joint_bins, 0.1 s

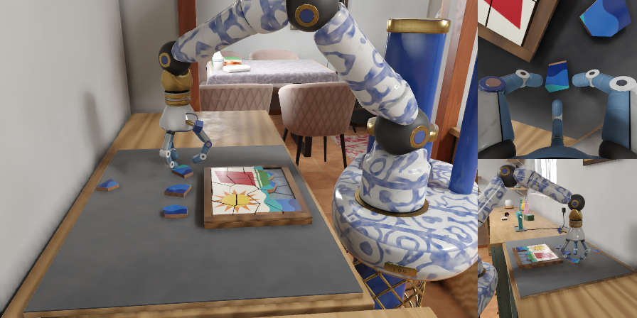R joints 46 37 -45 91 28 64 -37, 171 -483 38, 0 0 -100, 49 -87 0, 50, tips 0 -33 134, 29 17 134, -29 17 134. Torso joints 469. Base. Camera 941 0 407, -85 -37 -37, -39 92 0

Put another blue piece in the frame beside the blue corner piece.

128 128 128 129 128 127 128 87 128 127 128 128 128 128 128 128 128 128 128 128 128
